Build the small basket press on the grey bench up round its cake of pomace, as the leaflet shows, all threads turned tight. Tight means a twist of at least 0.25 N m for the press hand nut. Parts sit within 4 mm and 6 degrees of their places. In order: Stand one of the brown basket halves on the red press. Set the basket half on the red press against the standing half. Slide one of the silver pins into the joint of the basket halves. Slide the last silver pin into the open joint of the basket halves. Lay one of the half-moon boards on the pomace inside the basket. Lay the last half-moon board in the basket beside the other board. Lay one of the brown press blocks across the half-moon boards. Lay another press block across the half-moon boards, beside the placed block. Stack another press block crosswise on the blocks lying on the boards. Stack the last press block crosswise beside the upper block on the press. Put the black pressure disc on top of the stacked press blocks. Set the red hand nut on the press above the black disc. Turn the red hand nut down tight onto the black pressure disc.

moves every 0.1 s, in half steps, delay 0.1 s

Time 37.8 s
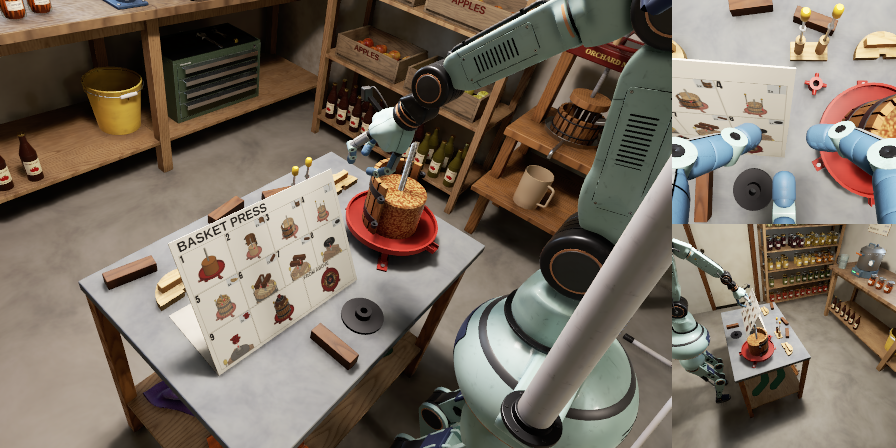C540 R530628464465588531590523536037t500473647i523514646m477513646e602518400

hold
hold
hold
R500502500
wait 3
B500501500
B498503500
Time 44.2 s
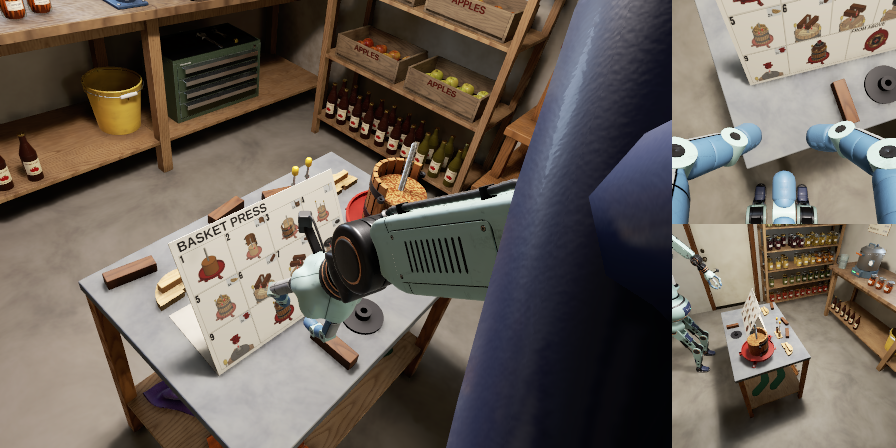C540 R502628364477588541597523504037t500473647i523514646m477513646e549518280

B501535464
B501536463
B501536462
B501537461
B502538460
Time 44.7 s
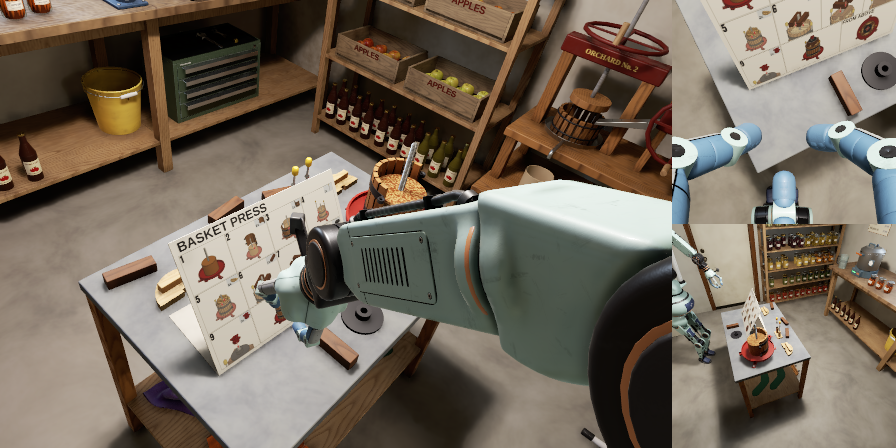C540 R499628363483588544597523490037t500473647i523514646m477513646e533518272

B502539459
B502539459
B501539460
B501540459
B501540459
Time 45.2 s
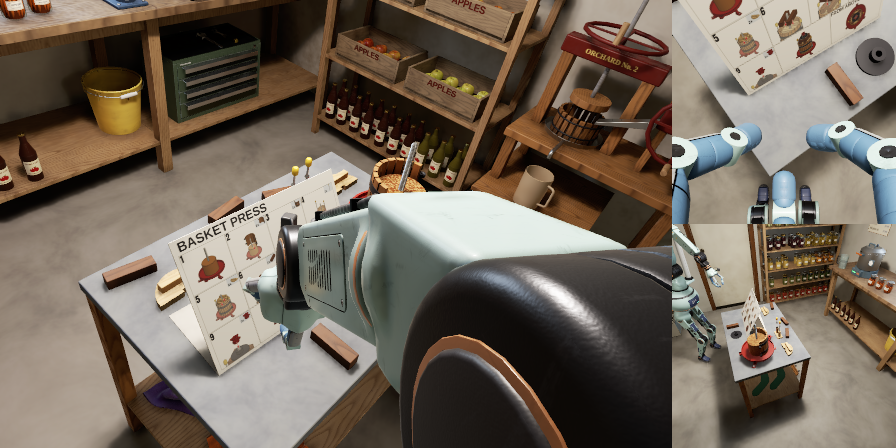C540 R496628362490588546594523475037t500473647i523514646m477513646e515518267

B502541457
B502541457
B502540458
B501540458
B501540458
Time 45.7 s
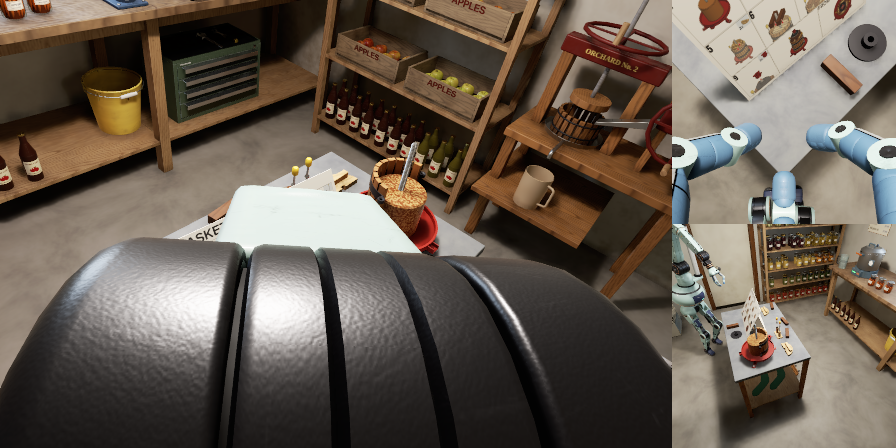C540 R491628361498588547589523460037t500473647i523514646m477513646e495518264

B502540459
B502540459
B501540459
B501540458
B502538459
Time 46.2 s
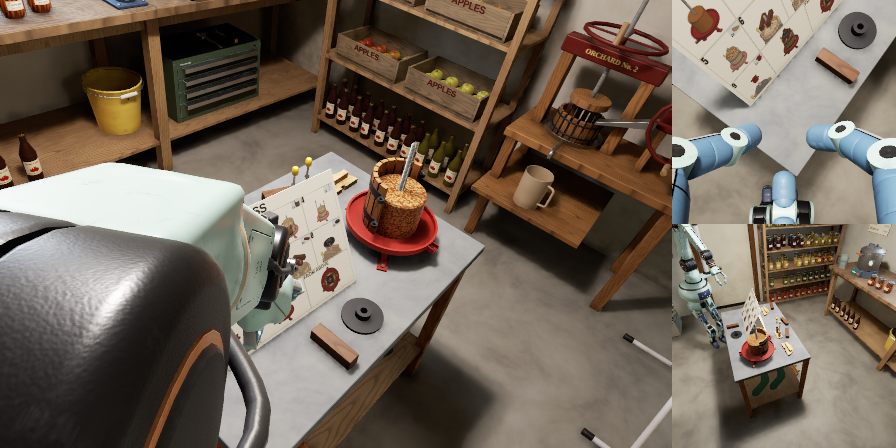C540 R487628361505588546581523446037t500473647i523514646m477513646e476518265

B502538460
B501539460
B501538461
B501537461
B501536463
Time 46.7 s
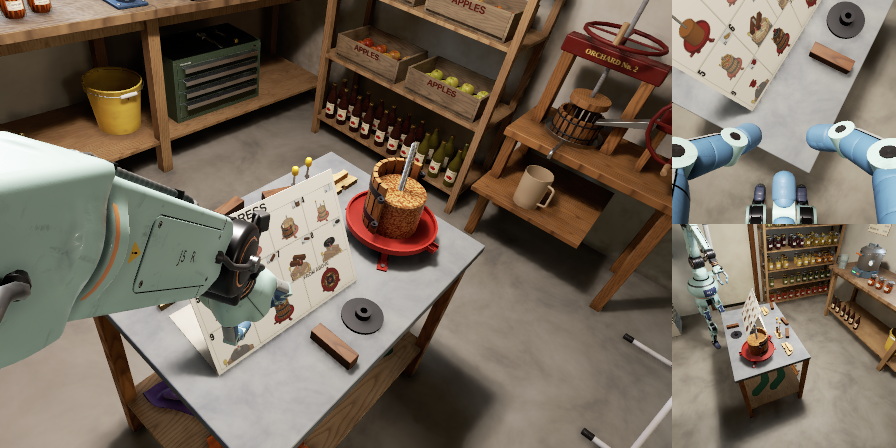C540 R483628361513588545572523434037t500473647i523514646m477513646e457518268

B502536463
B502534464
B501534464
B501533466
B501532467
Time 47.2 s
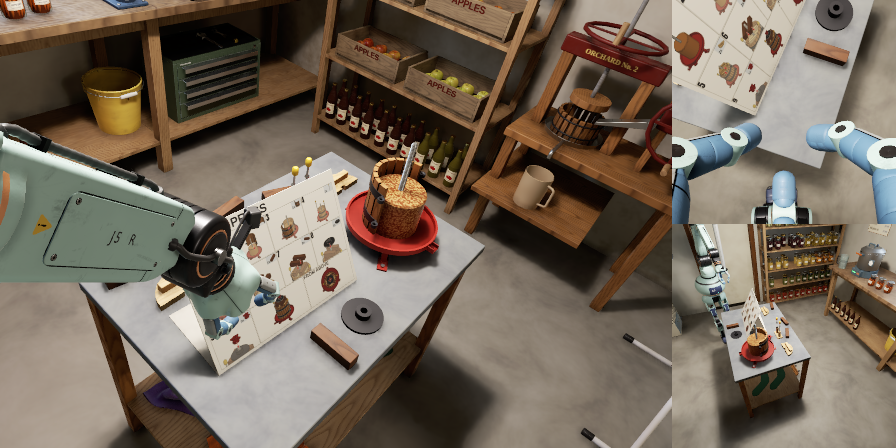C540 R480628363519588543562523425037t500473647i523514646m477513646e441518274

B501530468
B501529470
B500528470
B500528471
B501526473
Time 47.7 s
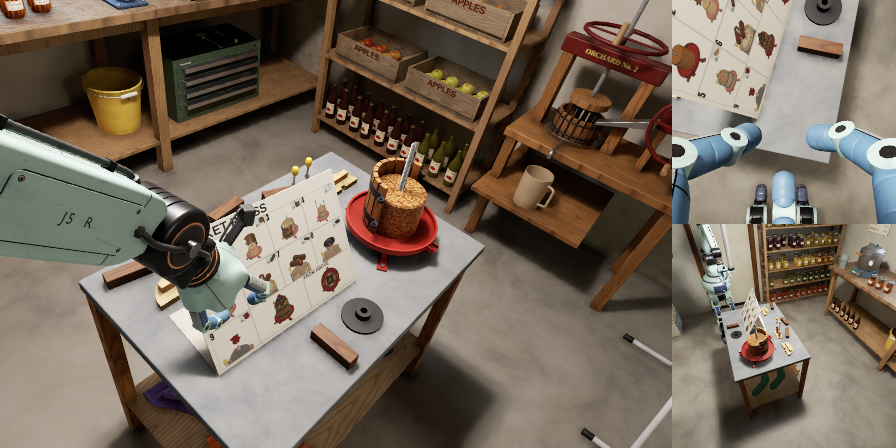C540 R477628364524588540552523418037t500473647i523514646m477513646e428518281

B501525475
B501523476
B500522477
B500520478
B500520480
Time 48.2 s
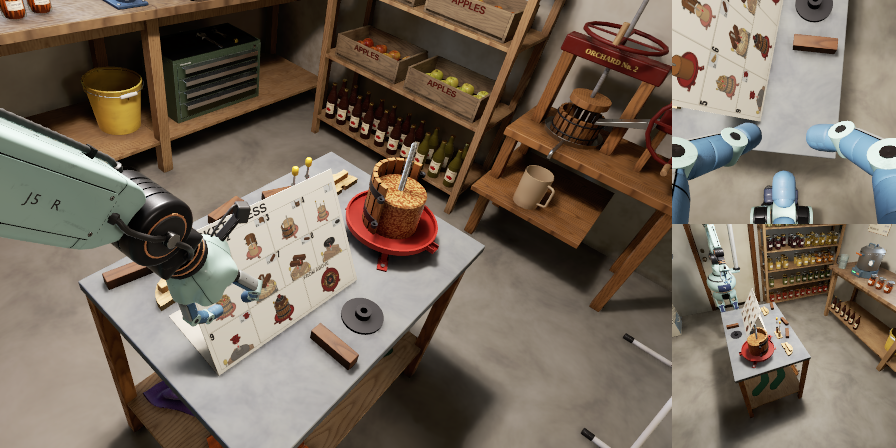C540 R475628365528588538544523413037t500473647i523514646m477513646e418518288

B500518482
B500516483
B501514484
B501513486
B500512488
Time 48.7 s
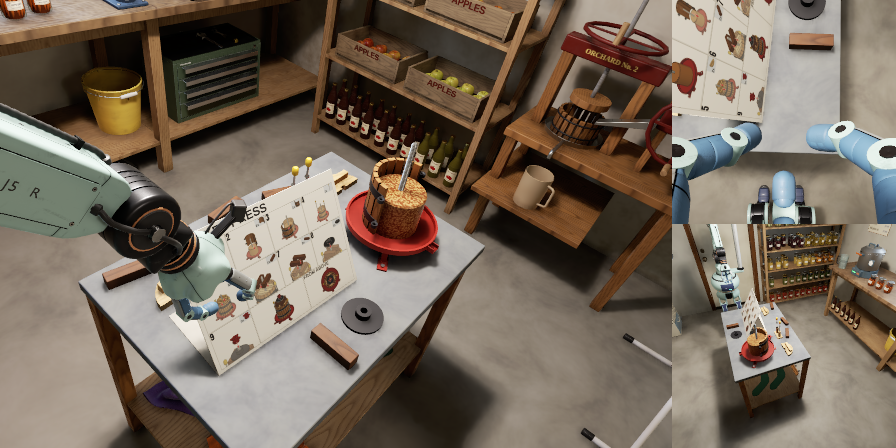C540 R474628366530588536538523410037t500473647i523514646m477513646e411518293

B500510490
B500508491
B500507493
B500505495
B500504496
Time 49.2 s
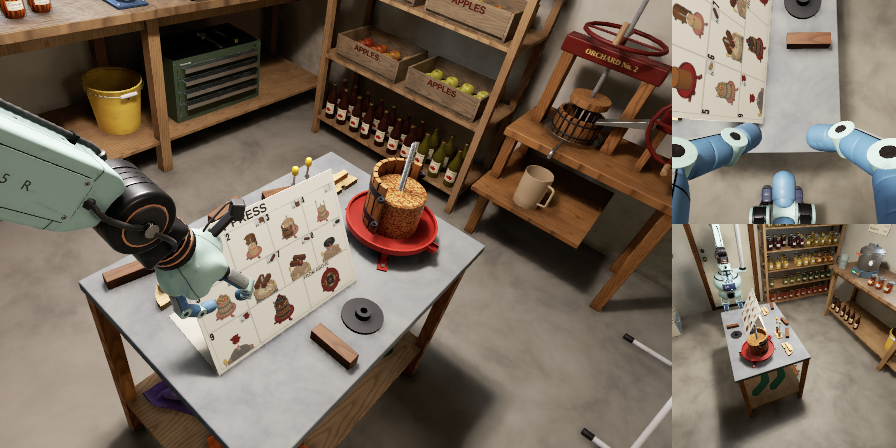C540 R473628367532588534534523409037t500473647i523514646m477513646e408518296

hold
hold
hold
hold
B500502500
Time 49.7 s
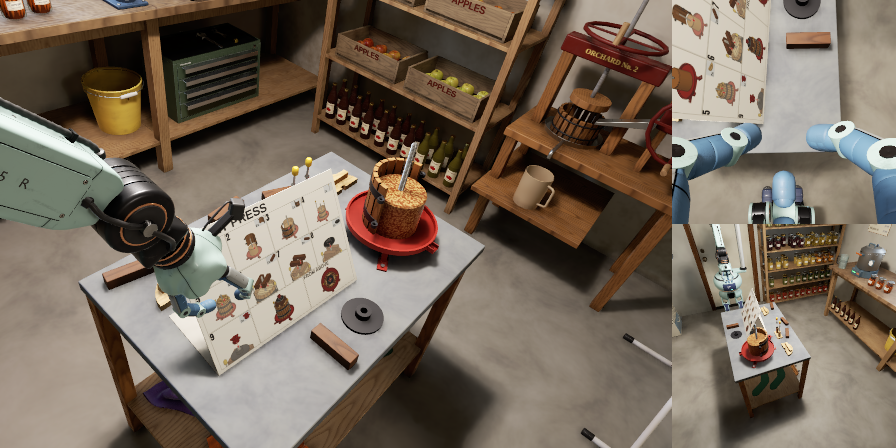C540 R473628367532588534534523409037t500473647i523514646m477513646e407518296

B500505500
B500509500
B500513500
B499517501
B499520501
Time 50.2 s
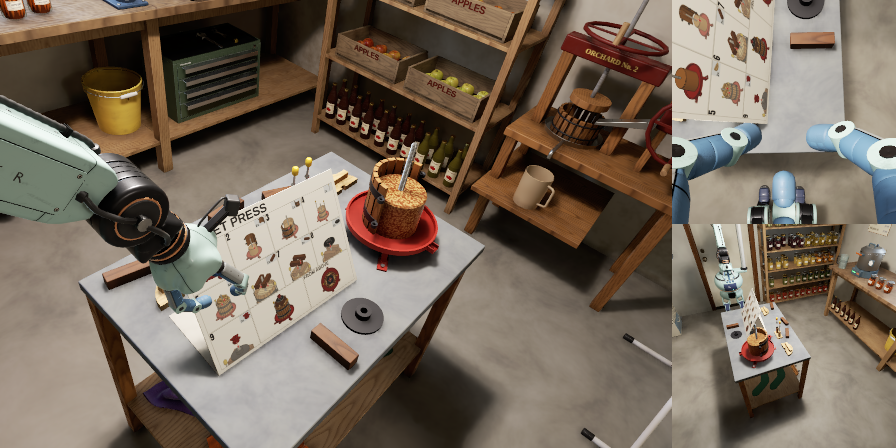C540 R470628369532588534534523409037t500473647i523514646m477513646e404518299

B499522501
B500525501
B500528501
B499531501
B499532501
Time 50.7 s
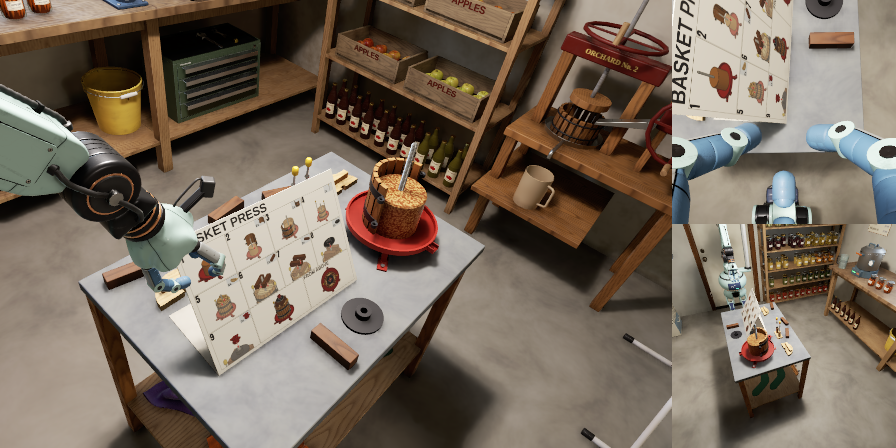C540 R460628378532588534534523409037t500473647i523514646m477513646e394518307

B499534501
B499535501
B499537502
B499538502
B499538501
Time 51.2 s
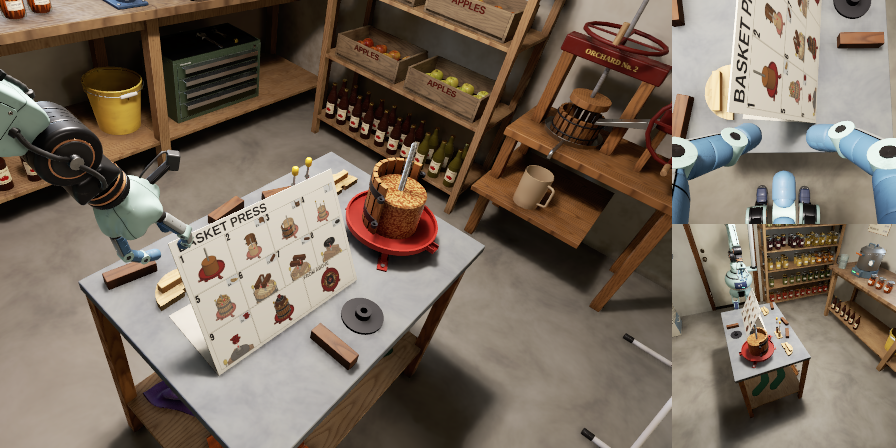C540 R445628391532588535535523409037t500473647i523514646m477513646e380518320

B499538501
B499538502
B499538502
B499536501
B499535501
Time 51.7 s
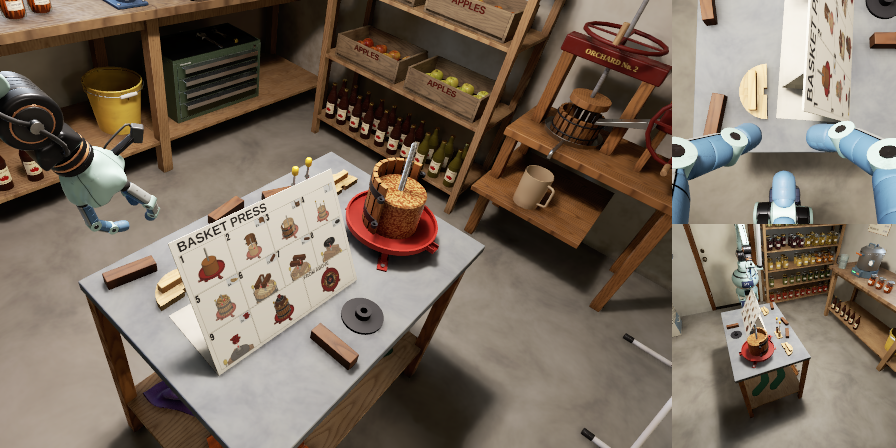C540 R429628405531588535535523409037t500473647i523514646m477513646e364518334

B499533501
B500531501
B500529501
B499527501
B499524501
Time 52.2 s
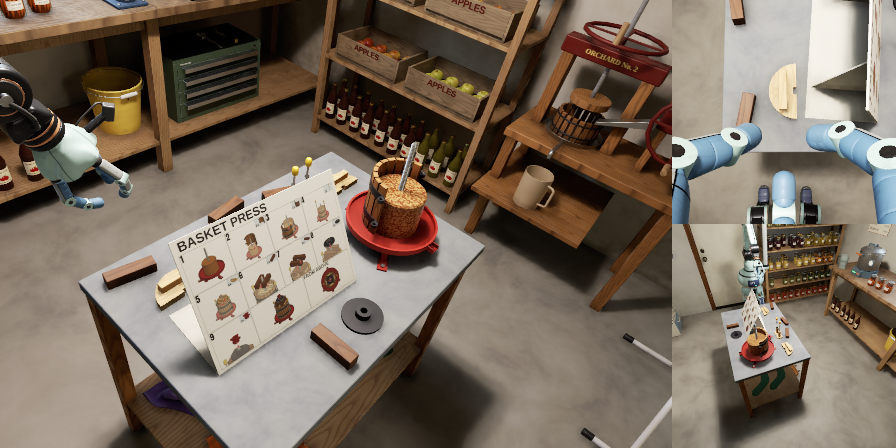C540 R415628417531588535535523409037t500473647i523514646m477513646e350518345

B499521501
B500517501
B500514501
B500511501
B500507500
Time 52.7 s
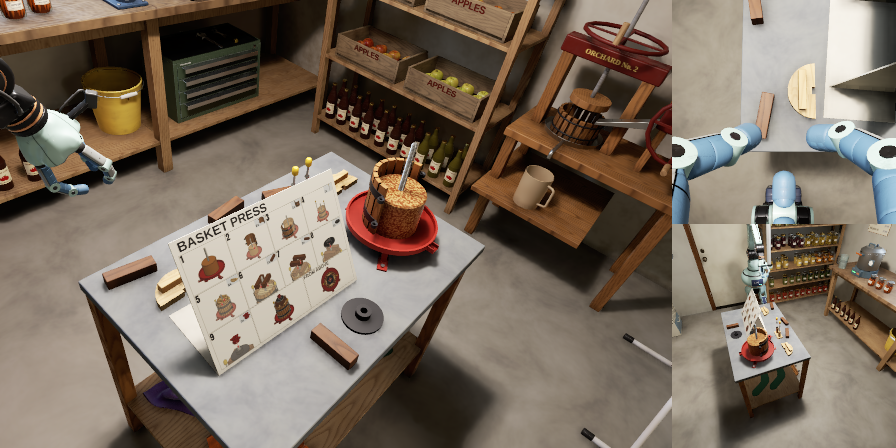C540 R406628424531588535536523410037t500473647i523514646m477513646e342518352

hold
B500501499
B500502498
B500503497
B500505495
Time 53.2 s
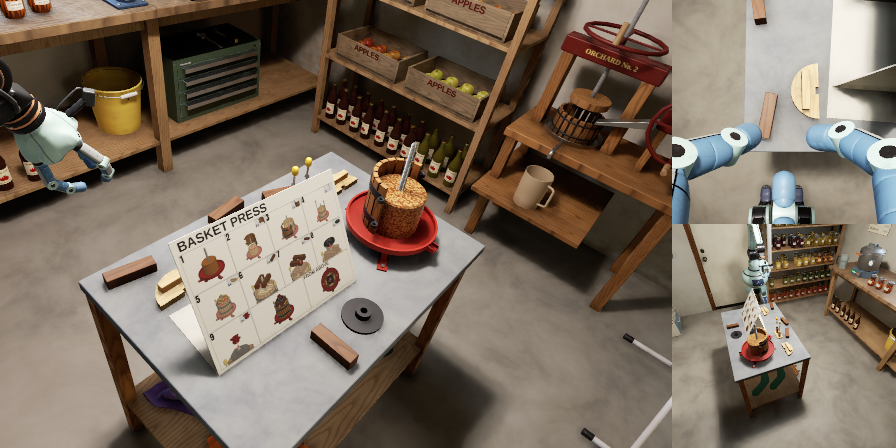C540 R405628425531588535536523409037t500473647i523514646m477513646e340518354

B500507494
B500509492
B500510490
B500511489
B500513487
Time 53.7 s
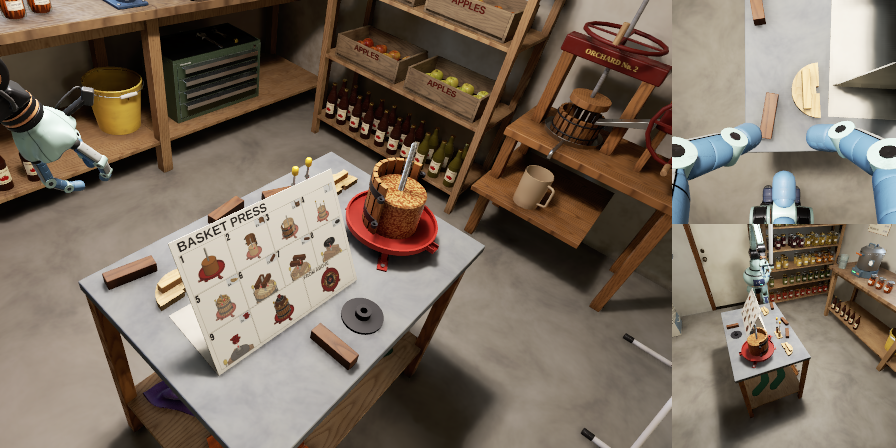C540 R404628426532588534533523409037t500473647i523514646m477513646e338518356

B500515486
B500516484
B500517483
B500519481
B501520480
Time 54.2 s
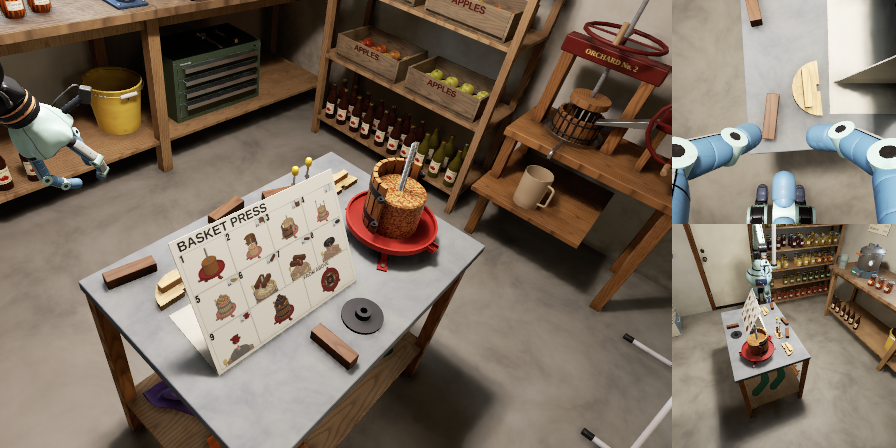C540 R402628427534588532528523407037t500473647i523514646m477513646e332518361

B501521479
B500523477
B500525476
B501526474
B501527473
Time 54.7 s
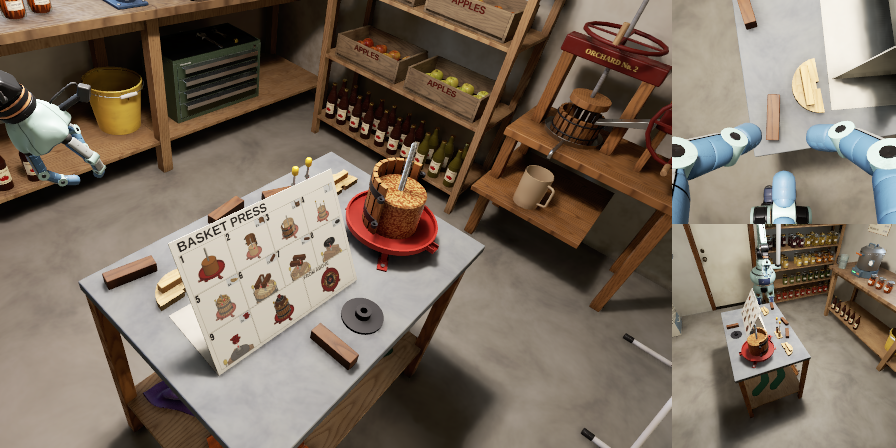C540 R401628429537588529520523405037t500473647i523514646m477513646e325518369

B501528472
B501529471
B501530470
B501531469
B501532468
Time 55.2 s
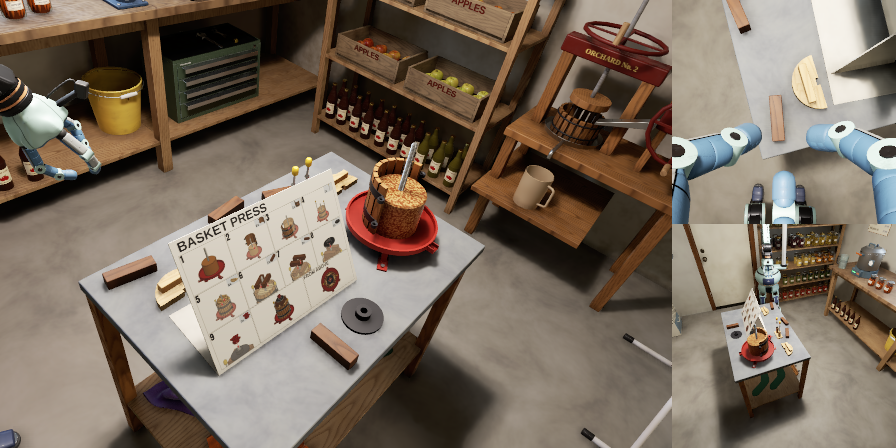C540 R399628432540588525509523403037t500473647i523514646m477513646e317518381

B501534467
B501535466
B501535466
B501536464
B501536464
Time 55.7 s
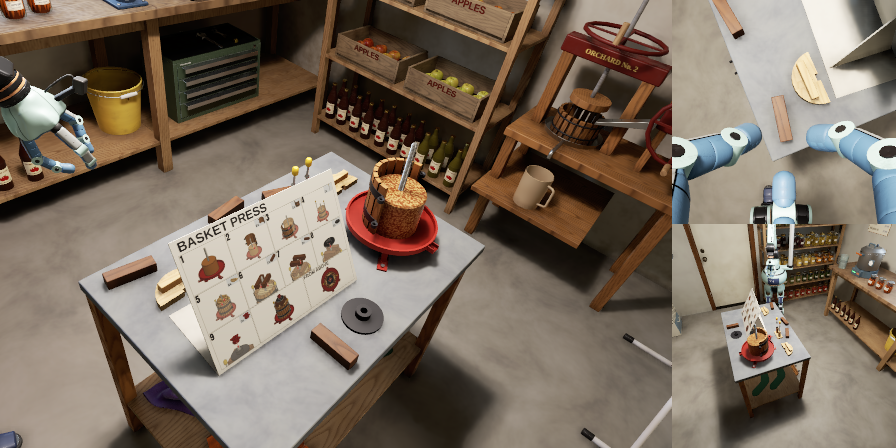C540 R396628436542588520497523403037t500473647i523514646m477513646e309518395

B501537463
B501538462
B501538462
B501539462
B502539462
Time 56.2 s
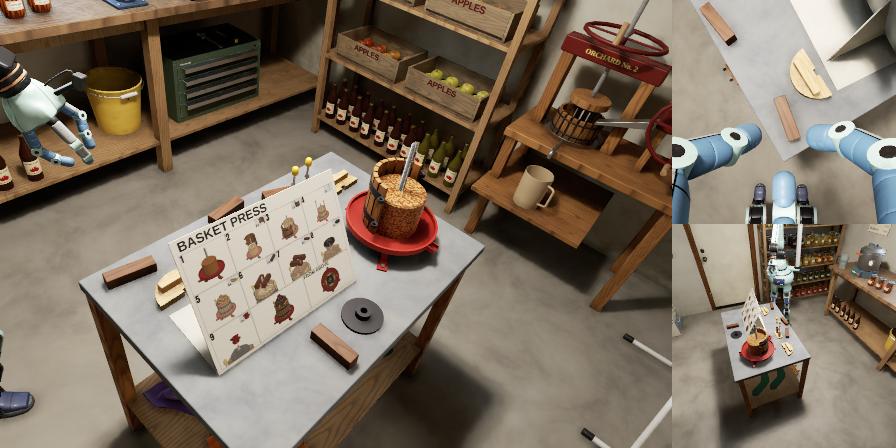C540 R395628440545588514483523404037t500473647i523514646m477513646e302518412

B502539461
B502540460
B501540460
B501540460
B501540460
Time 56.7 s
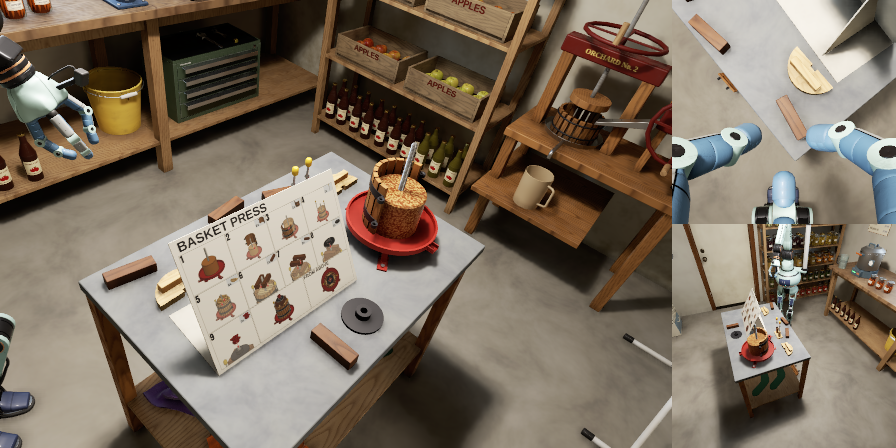C540 R394628445546588507469523408037t500473647i523514646m477513646e298518431

B502541460
B502541460
B502541459
B501540460
B501540460
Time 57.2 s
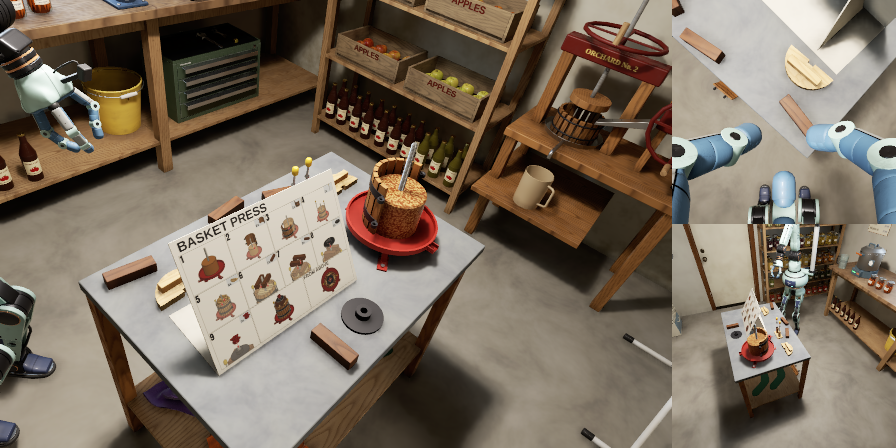C540 R393628450547588499455523414037t500473647i523514646m477513646e297518451

B501540461
B502540461
B502539461
B501539461
B501539462
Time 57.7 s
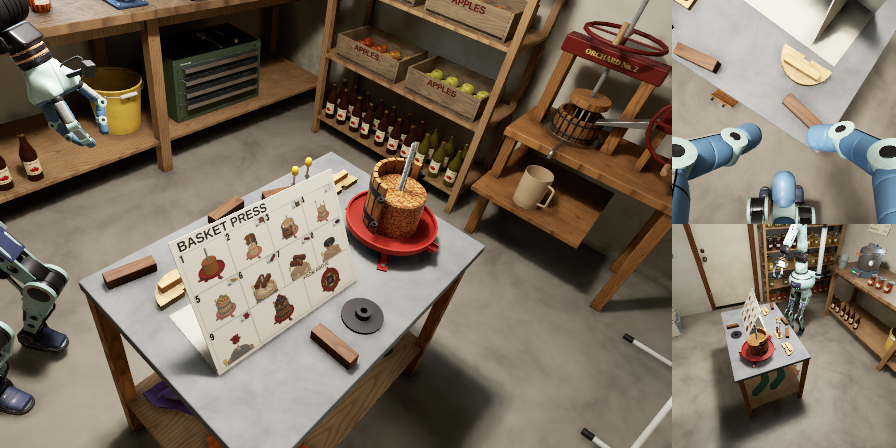C540 R393628455546588492442523422037t500473647i523514646m477513646e298518471

B501538462
B501536463
B501536464
B502536465
B501535466
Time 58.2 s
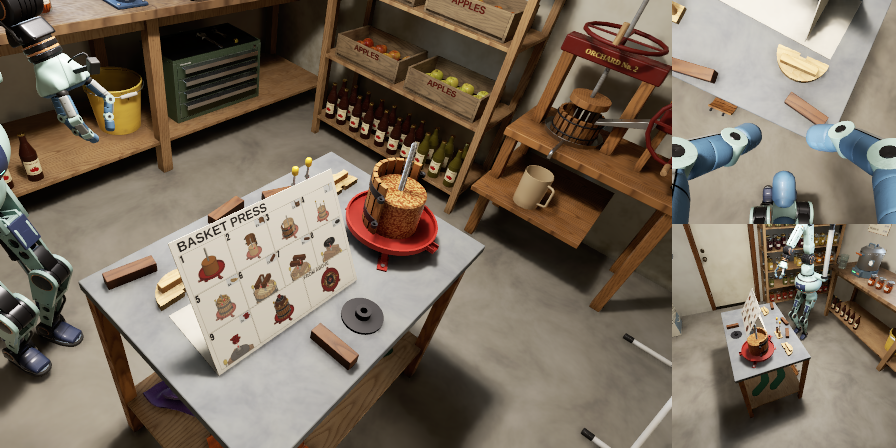C540 R394628459545588486432523431037t500473647i523514646m477513646e302518489

B501534467
B501533467
B501532468
B501531469
B501530470
